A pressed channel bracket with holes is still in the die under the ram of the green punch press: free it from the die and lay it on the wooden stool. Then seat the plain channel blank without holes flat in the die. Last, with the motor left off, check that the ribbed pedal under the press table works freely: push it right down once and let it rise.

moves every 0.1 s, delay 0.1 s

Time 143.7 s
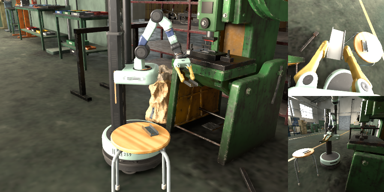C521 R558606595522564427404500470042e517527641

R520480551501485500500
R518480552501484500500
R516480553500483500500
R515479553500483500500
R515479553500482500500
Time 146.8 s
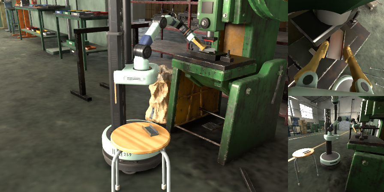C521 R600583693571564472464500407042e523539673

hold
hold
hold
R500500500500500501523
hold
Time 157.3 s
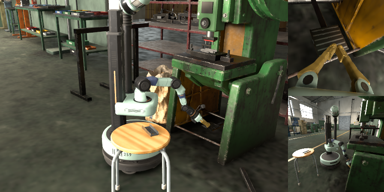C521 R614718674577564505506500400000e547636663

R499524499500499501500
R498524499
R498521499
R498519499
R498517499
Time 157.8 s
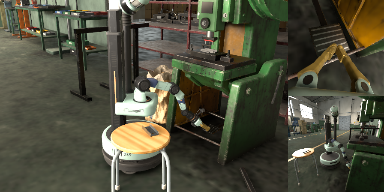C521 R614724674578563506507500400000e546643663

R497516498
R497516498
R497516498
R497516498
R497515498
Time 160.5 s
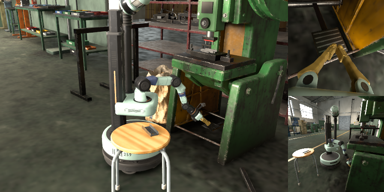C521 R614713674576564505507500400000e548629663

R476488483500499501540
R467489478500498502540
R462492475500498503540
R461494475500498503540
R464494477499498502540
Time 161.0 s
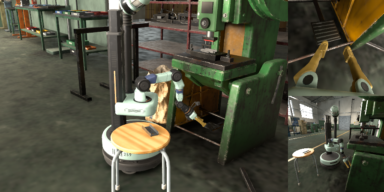C521 R600708665574566508510500400055e548618659

R473496482499498501519
R482498488500499501500
R491500494
hold
hold
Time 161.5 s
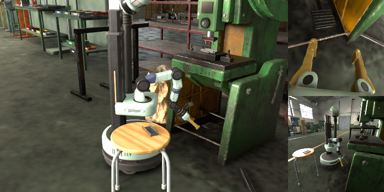C521 R587705657573568509512501401100e549615652

hold
hold
hold
hold
hold
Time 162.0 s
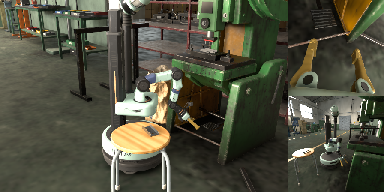C521 R587706657573568509512500401100e549615653

hold
hold
hold
hold
hold
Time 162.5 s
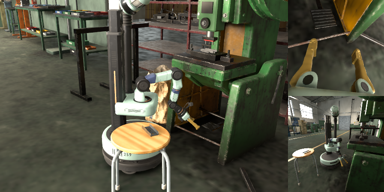C521 R587706657573568509512500401100e549615653

done
